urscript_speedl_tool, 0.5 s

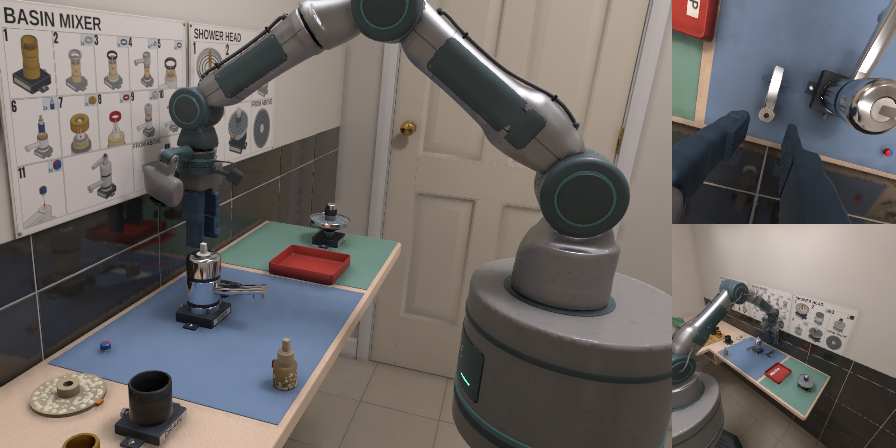R -242 360 995, -1 100 -1, -29 -1 -96, 41. Base. Camera 472, 2 30 95, 100 -7 0

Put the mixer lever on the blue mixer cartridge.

speedl(in_tool([-0.012, -0.022, 0.083, 0.00, 0.00, 0.00]), a=5)
rq_move(138)
set_base([0.000, 0.000, 0.000])
